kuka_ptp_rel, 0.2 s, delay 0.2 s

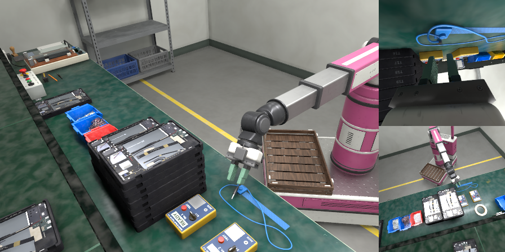R joints -47 91 168 154 17 -49 -24, 588 744 61, 30 64 -71, -90 43 0, 23. Camera 579 1409 715, 17 -81 -56, -98 -16 -8

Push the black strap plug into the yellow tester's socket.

PTP_REL {A1 -0.04, A2 -0.47, A3 0.3, A4 0.3, A5 0.09, A6 0.46, A7 -0.14}
